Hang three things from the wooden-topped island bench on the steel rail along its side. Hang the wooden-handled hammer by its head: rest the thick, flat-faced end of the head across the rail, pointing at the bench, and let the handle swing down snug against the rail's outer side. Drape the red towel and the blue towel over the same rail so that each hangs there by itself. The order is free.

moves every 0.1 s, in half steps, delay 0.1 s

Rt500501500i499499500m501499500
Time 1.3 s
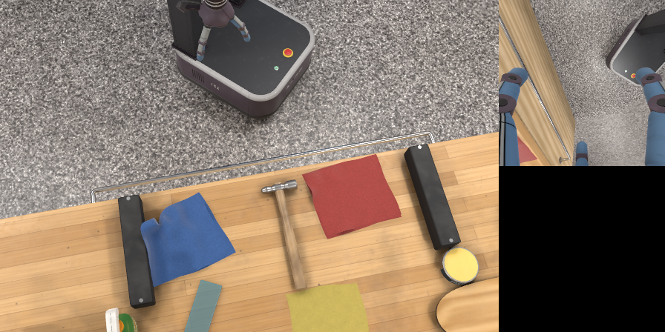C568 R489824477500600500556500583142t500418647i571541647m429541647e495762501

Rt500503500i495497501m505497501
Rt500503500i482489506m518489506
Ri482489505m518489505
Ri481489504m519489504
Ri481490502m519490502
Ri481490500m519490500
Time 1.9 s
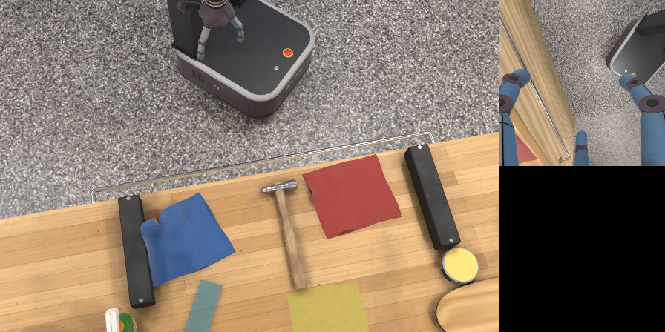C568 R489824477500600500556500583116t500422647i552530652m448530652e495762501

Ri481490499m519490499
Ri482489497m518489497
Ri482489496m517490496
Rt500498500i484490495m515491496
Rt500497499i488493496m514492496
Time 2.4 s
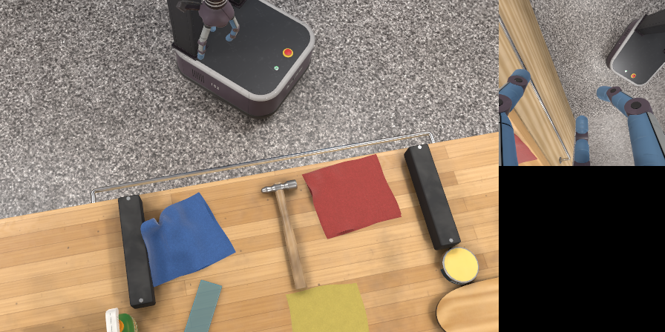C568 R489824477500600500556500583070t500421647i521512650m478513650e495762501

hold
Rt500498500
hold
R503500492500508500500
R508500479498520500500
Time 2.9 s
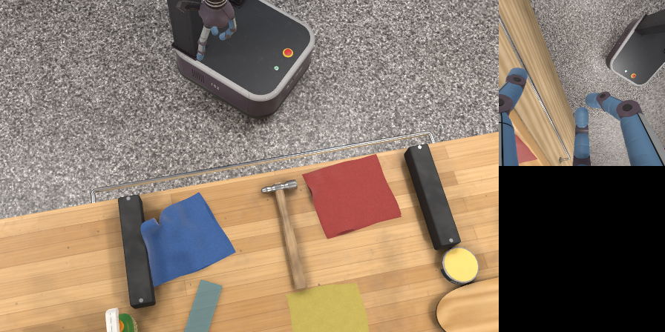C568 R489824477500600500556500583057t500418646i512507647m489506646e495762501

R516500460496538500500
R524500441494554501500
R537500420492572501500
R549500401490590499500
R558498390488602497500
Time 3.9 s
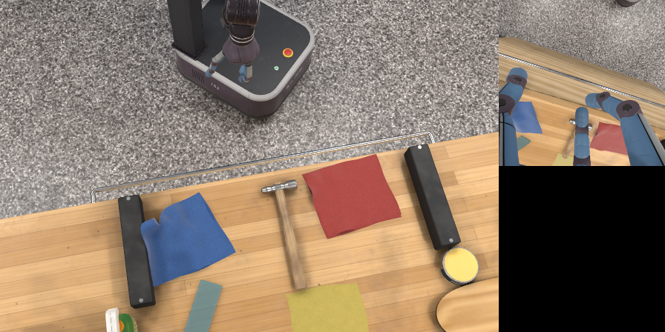C568 R506823444498599489599501490057t500418646i512507646m490506646e510762475

R588496391486608481500
R592496393486608479500
R596496396486608477500
R601494400486606475500
R605494403487606471500
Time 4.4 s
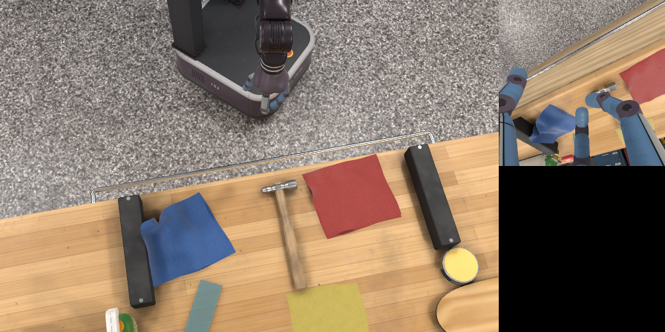C568 R525823420498598481561486422057t500418646i512507646m490506646e526762457

R611494405487604469500
R614494409489604467500
R616494412489602467500
R619492416491600465500
R621492420490598463500
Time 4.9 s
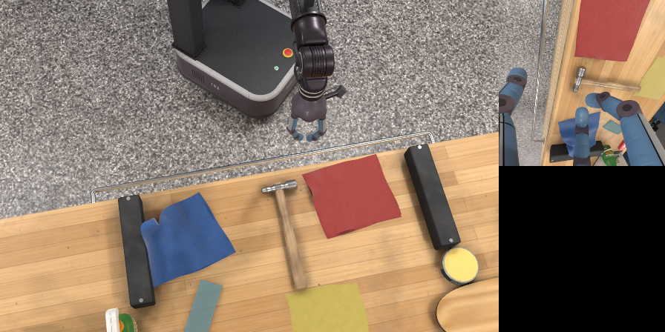C568 R548821399501596472485473405057t500418646i512507646m490506646e545762441

R623492424492598463500
R626492428492596461500
R620494434494588462500
R605494446495576464500
R584494458495560470500
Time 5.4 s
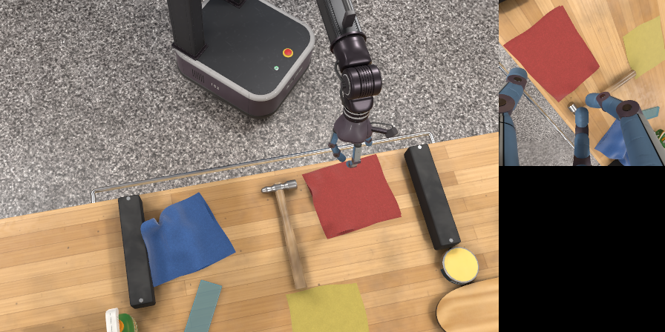C568 R577820381504593464417483446057t500418646i512507646m490506646e570762426

R563496470496546478500
R542496482499530486500
hold
hold
R500498500500500498500
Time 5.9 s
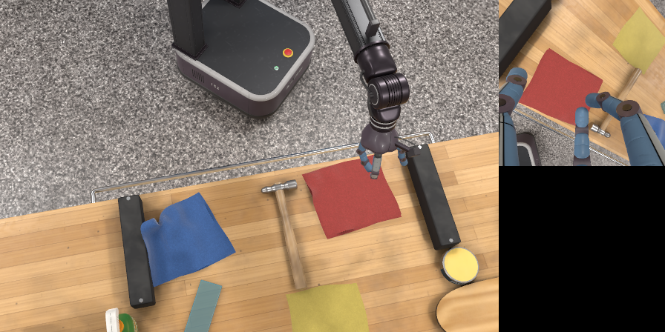C568 R588819375506592461404494471057t500418646i512507646m490506646e578762423

hold
hold
hold
R500502500
R500510500e502510500
R500524500e502524500
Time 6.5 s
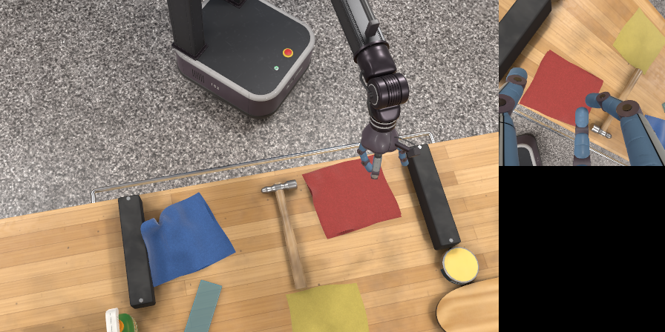C568 R588819375507592461404495471057t500418646i512507646m490506646e577763423

R500538500e502538500
R502550500e502548498
R502562500e502554496
R500568500e503556492
R500568500e501556494
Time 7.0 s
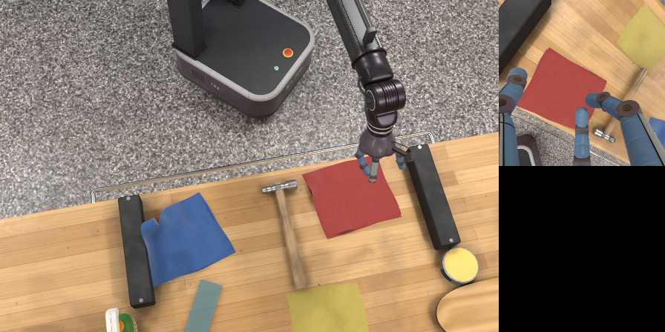C568 R589828375507592462404495471057t500418646i512507646m490506646e578773423

R500568500e502556496
R500566500e502556498
R500566500e500556500
R500568500e500556498
R500566500e500556498
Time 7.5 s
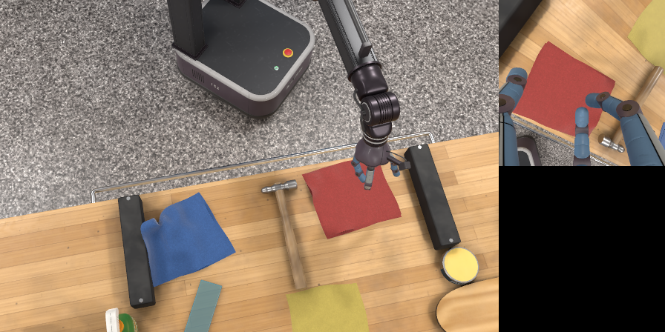C568 R589840375507593463404495471057t500418646i512507646m490506646e578783422

R500566500e500556500
R500566500e500556500
R500568500e502556500
R500566500e502556500
R500568500e502556500
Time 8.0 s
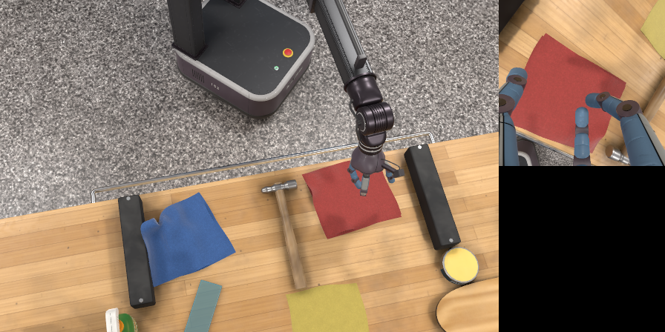C568 R588853375507593463404495471057t500418646i512507646m490506646e578798422

R500566500e500556500
R500566500e500556500
R500560500e500556504
R500552500e499554508
R500538500e499540508
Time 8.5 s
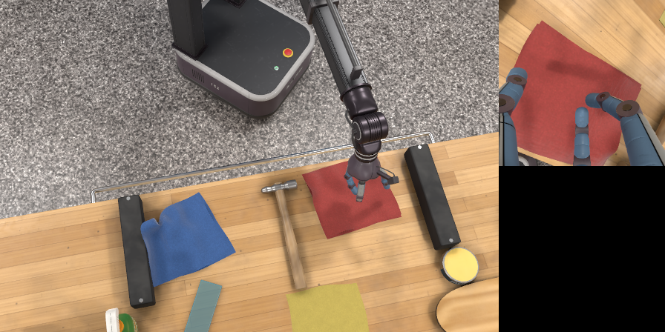C568 R588866375507592462404495471057t500418646i512507646m490506646e578810423

hold
R500506500
hold
hold
hold
hold
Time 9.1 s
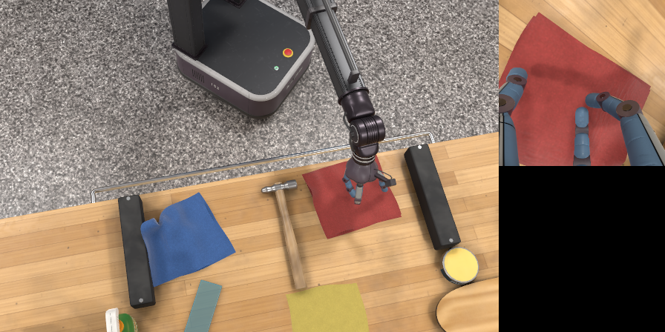C568 R588869375507592461404495471057t500418646i512507646m490506646e577813423

hold
R500502500
R500504500
R500506500
R500506500
R500506500
R500506502
R500508502
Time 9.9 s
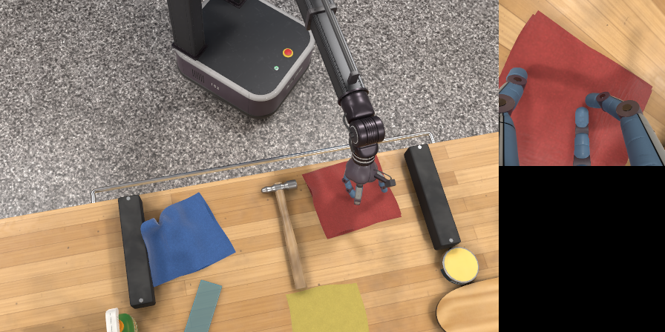C568 R588871375507592461404495471057t500418646i512507646m490506646e577814423

R500508500
R500510500
R500510500
R500512500
R500512500
